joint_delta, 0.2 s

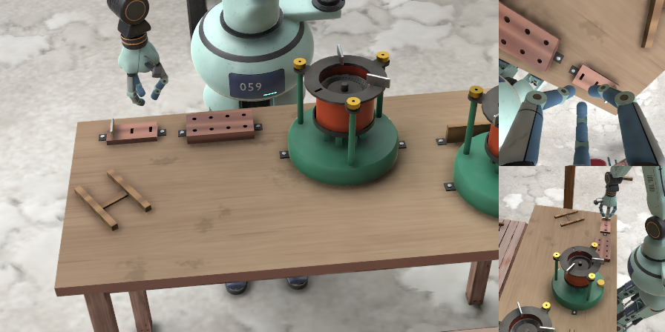R joints 51 16 130 13 31 28, 213 -278 126, -1 2 -100, 0 -100 -2, 24, tips 0 -20 146, 17 10 146, -17 10 146. Torso joints 278. Base. Camera 1838 -93 1289, -75 2 -66, 8 100 -5

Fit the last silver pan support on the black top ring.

R543570441502490454499t500499500i499500500m500500500 B500500500
